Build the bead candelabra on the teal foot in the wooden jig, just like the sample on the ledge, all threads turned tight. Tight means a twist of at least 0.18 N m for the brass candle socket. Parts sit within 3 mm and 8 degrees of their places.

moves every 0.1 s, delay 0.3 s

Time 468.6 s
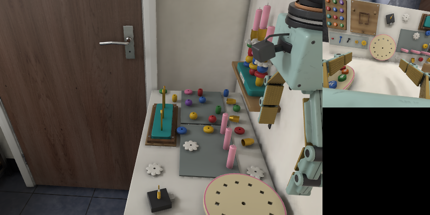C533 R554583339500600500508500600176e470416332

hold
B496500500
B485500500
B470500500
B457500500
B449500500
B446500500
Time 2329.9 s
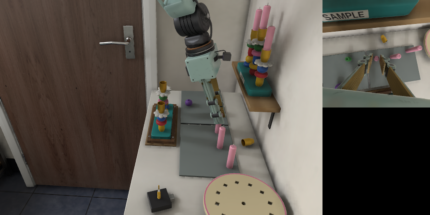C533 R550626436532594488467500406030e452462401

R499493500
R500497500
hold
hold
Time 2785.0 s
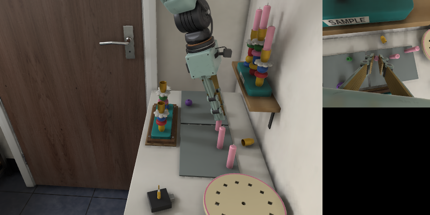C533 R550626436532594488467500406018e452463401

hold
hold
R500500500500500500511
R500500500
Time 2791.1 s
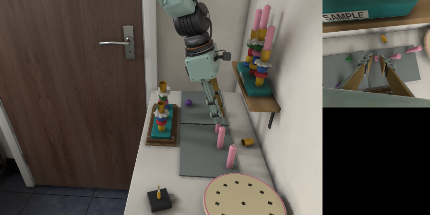C533 R550626436533594489467501406030e452462401

R500493500
hold
hold
hold
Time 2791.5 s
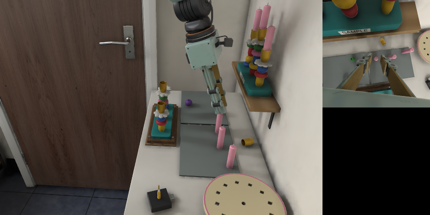C533 R549616436533594489467501406036e449456398

hold
hold
R501516500
R501530500
R501533500
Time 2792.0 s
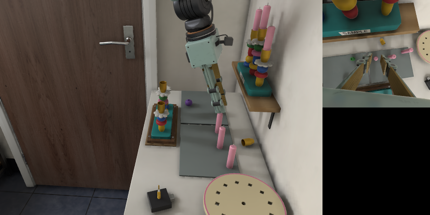C533 R549616436532594489467501406036e449456399

R500522500500500500500
R500510501
hold
hold
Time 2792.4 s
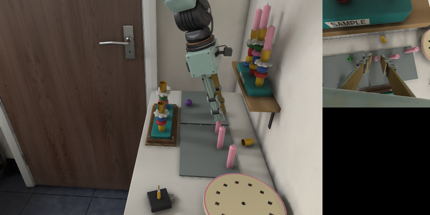C533 R550626436532594489467500406036e453463401

R500499499500500500478
hold
R500500500
hold
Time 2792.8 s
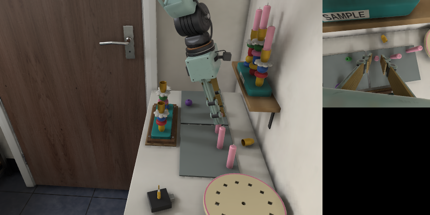C533 R550628436532594489467500406036e453464401

hold
hold
R500500500500500500493
R500500500500500500504
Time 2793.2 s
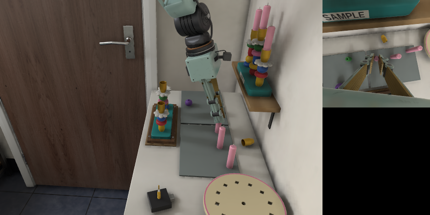C533 R550628436532594489467500406018e453464401

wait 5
R500491500
R500484500
R499490500
R500504500
R501512500
R500510500
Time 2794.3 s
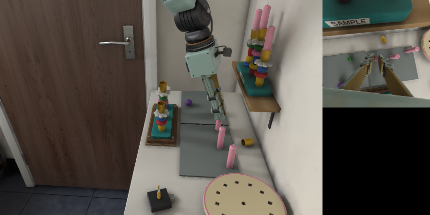C533 R549624436532594489467500406018e452461400

R500506500
hold
R500500500
hold
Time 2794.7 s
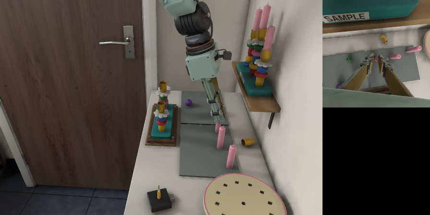C533 R550628436532594489467500406018e453464401

hold
hold
R500500500500500500511
hold
hold
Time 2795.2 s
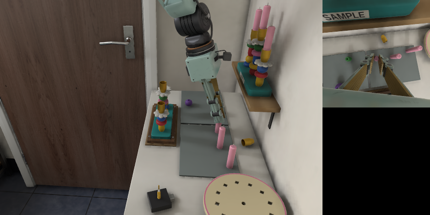C533 R550628436532594489467500406018e453464401

hold
hold
hold
hold
hold
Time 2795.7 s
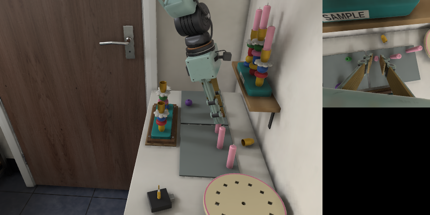C533 R550628436532594489467500406030e453464401

hold
hold
hold
R500483500
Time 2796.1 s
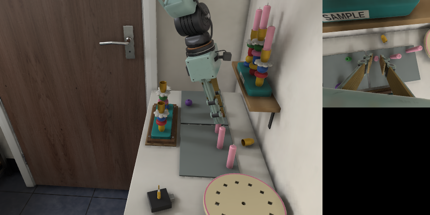C533 R550628436532594489467500406030e453464401

R500468500500500500506
R499466499
R500480500
R500493500
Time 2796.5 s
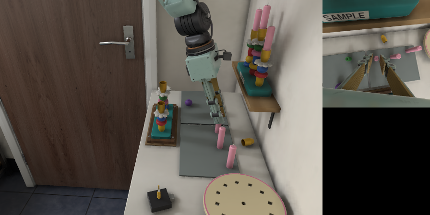C533 R550624436532594489467500406030e451460400

R500497500
hold
hold
hold
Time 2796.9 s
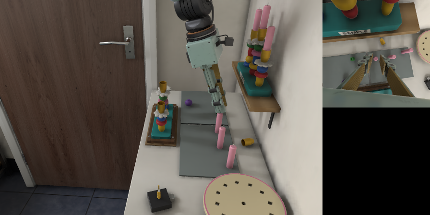C533 R549616436532594489467500406030e449456399

hold
R500515500
R500530501
R501533501
R500522500
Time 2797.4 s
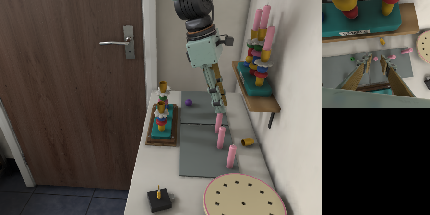C533 R550616436532594489467500406036e450458399

R499510500
hold
hold
R500499500500500500478
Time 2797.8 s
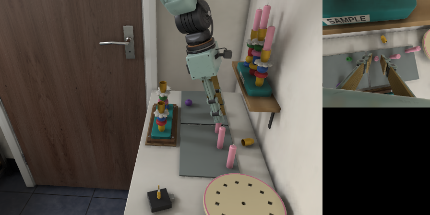C533 R550627436532594488467500406036e453464401

hold
hold
hold
hold
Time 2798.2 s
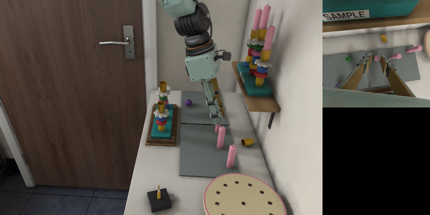C533 R550628436532594489467500406036e453464401

hold
hold
R500500500500500500493
R500500500500500500504
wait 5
R500492499
R500486499
R500491499
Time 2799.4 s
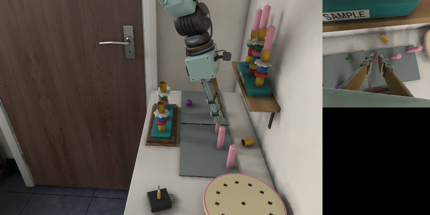C533 R549628436532594489467500406018e453464401

R500503500
R500510500
R500509500
hold
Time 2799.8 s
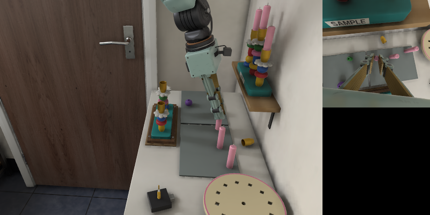C533 R549625436532594489467500406018e452462401

R500502500
hold
hold
R500501500500500500511
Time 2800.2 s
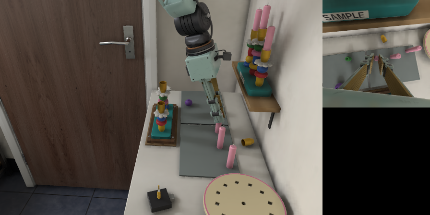C533 R550628436532594488467500406018e453464401

hold
hold
hold
hold
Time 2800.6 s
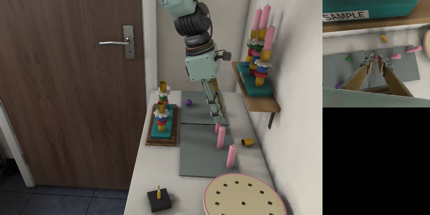C533 R550628436532594489467500406023e453464401

hold
hold
hold
hold
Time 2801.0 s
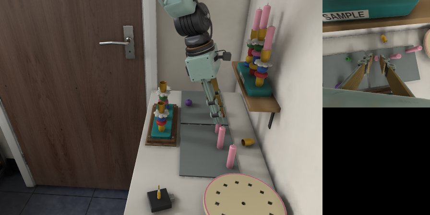C533 R549628436532594489467500406030e453464401

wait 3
R500483500
R500467500500500500506
R499466500
R500481500
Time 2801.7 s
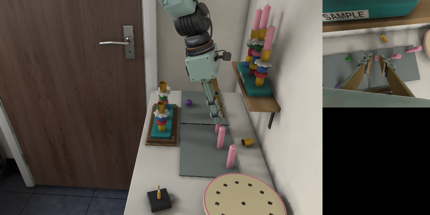C533 R549628436532594489467500406030e452462401

R501494500
hold
hold
R500500500
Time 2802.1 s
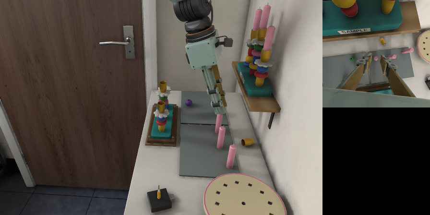C533 R549616436532594489467500406036e449457399

hold
hold
hold
R500516500
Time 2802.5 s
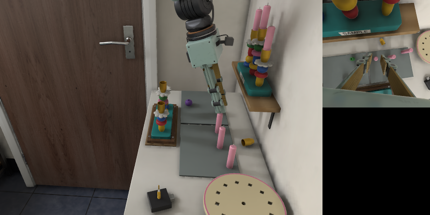C533 R549616436532594489467500406036e449456399

R500530500
R501533500
R500522500
R499510500
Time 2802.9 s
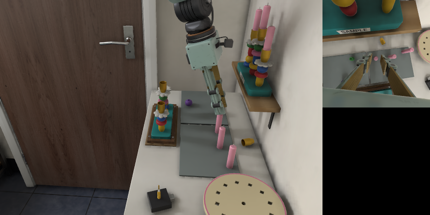C533 R550622436532594489467500406036e451460400

hold
hold
R500499500500500500478
hold
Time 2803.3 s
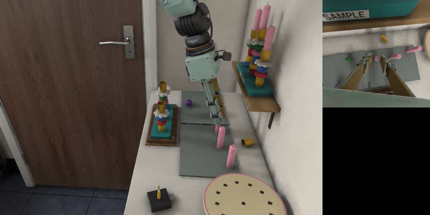C533 R549628436532594488467500406036e453464401

hold
hold
hold
hold
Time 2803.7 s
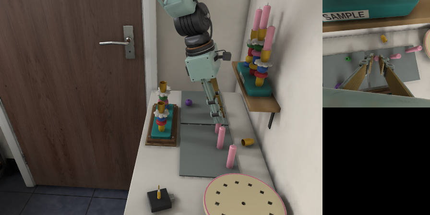C533 R549628436532594488467500406018e453464401

R500501500500500500493
R500501500500500500504
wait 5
R500491500
R500484500
R500490500
R501504500
R501512500
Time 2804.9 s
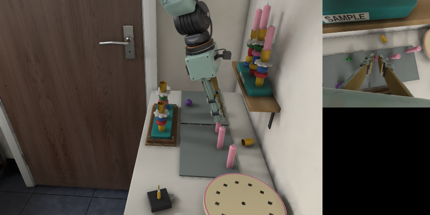C533 R549624436532594489467500406018e452462401

R500509500
R500506501
hold
hold
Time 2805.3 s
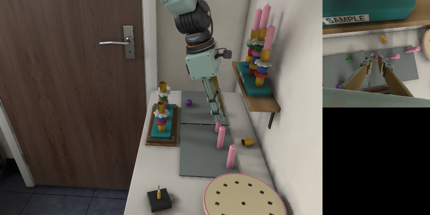C533 R550627436532594488467500406018e453464401

hold
R500500499500500500511
hold
R500500500
hold
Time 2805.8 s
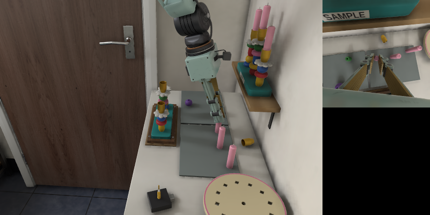C533 R550628436532594488467500406018e453464401

hold
hold
hold
hold
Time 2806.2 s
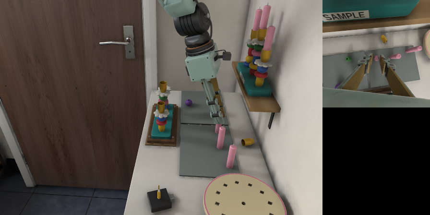C533 R550628436532594488467500406030e453464401

hold
hold
hold
R500483500
